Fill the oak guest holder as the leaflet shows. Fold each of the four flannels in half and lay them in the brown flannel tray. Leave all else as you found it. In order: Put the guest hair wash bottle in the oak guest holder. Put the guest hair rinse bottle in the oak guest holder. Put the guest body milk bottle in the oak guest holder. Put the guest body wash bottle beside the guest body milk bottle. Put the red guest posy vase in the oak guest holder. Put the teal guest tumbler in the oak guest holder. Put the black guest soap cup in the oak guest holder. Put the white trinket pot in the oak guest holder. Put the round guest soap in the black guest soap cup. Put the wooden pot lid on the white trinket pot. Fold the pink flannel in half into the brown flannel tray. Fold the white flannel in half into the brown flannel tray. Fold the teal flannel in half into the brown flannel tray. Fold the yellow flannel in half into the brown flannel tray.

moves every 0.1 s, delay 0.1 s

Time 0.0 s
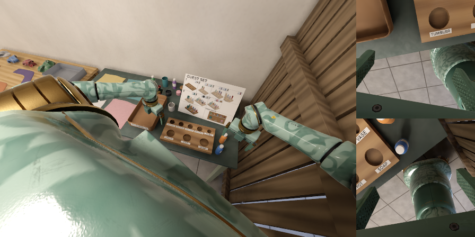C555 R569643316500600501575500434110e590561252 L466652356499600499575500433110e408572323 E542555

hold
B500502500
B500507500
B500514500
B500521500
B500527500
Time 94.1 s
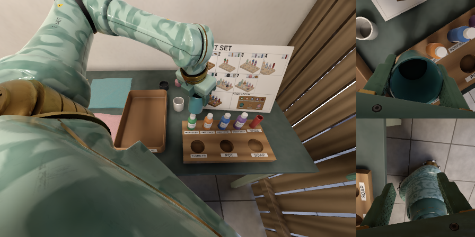C555 R611587257500600499535499406059e622528186 L519586327521596521571500430055e442525346 E542555

L517509452500511499500
L512511460500509500500
L507513472499507500500
L501517484499505500500
L496522491500504500500
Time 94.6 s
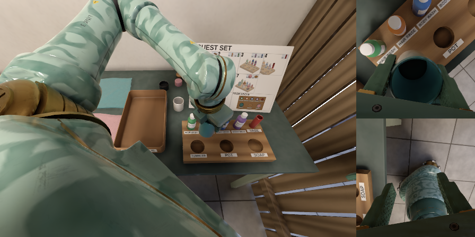C555 R611587257500600499535499406059e622528186 L527591306524596517558500418055e463525347 E542555

L493526495500504499500
L491530496
L491529497500502500500
L492526497500502500500
L493520498
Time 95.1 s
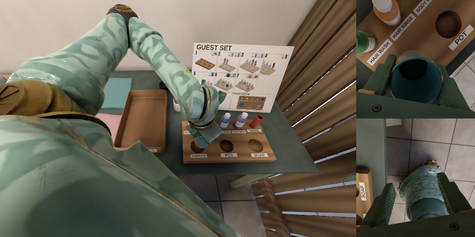C555 R611587257500600499535499406059e622528186 L524605303525596515553500415055e463536348 E542555

L495513499500501500500
L497506500
hold
hold
hold
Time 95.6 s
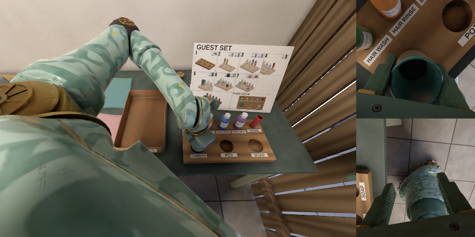C555 R611587257500600499535499406059e622528186 L521612303525596515551500414055e462542348 E542555

L499500499
L499501498
L499503498
L500504499
L500505500
L500505500
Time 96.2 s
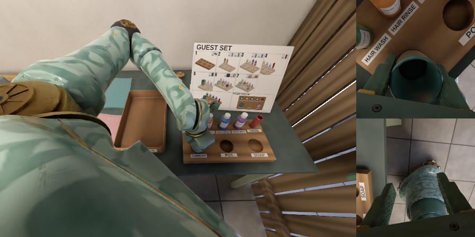C555 R611587257500600499535499406059e622528186 L521613302525596515551500414055e462543348 E542555

L499505500
L499505500
L500505500
L500505499
L499505499
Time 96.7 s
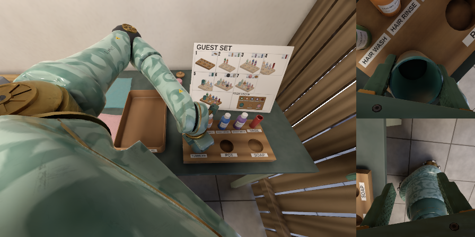C555 R611587257500600499535499406059e622528186 L521616302525596515551500414055e462545347 E542555

L499504499
L500502500
L500500500
hold
hold
L500500500500500500519
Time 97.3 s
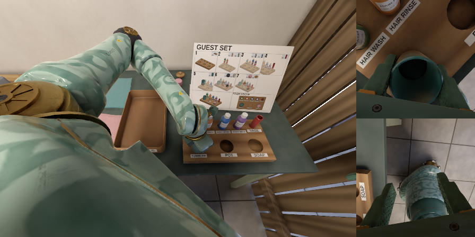C555 R611587257500600499535499406059e622528186 L521618302525596515551500414055e462547347 E542555

hold
hold
hold
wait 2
L500489499
L502478499500500501500
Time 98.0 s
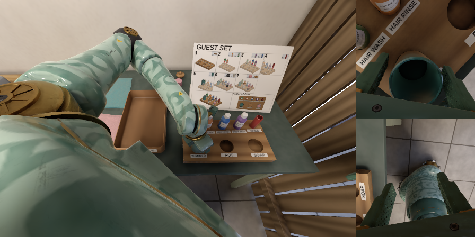C555 R611587257500600499535499406059e622528186 L521618302525596515551500414074e462547347 E542555

L503468499499499502500
L504462499499499502500
L502464501499498502500
L499471506499496503503
L494477521498492504500
